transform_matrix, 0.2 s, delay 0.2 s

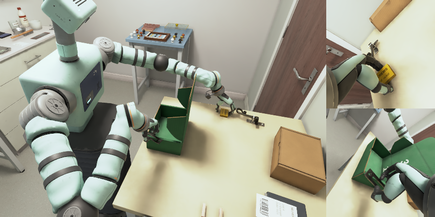R 365 -117 108, 12 -7 -99, 51 86 0, 12, tips 15 21 91, 15 54 92, 5 38 54. L 700 194 15, 0 0 -100, -98 20 0, 55, tips 13 -6 104, 18 -73 105, 3 -73 105. Base. Camera 461 -621 677, -8 77 -63, 99 12 1
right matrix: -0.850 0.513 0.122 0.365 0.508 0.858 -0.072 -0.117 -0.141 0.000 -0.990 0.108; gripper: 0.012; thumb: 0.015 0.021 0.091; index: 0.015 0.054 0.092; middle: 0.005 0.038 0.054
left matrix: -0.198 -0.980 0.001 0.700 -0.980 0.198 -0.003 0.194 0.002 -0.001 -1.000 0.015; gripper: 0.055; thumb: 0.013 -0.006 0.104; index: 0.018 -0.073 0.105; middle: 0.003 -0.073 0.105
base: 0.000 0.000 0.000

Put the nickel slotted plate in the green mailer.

right matrix: -0.836 0.536 0.121 0.393 0.531 0.844 -0.072 -0.025 -0.141 0.004 -0.990 0.102; gripper: 0.000; thumb: 0.015 0.030 0.087; index: 0.017 0.044 0.087; middle: 0.005 0.038 0.053
left matrix: -0.198 -0.980 0.000 0.701 -0.980 0.198 -0.003 0.195 0.003 -0.001 -1.000 0.015; gripper: 0.054; middle: 0.003 -0.072 0.105
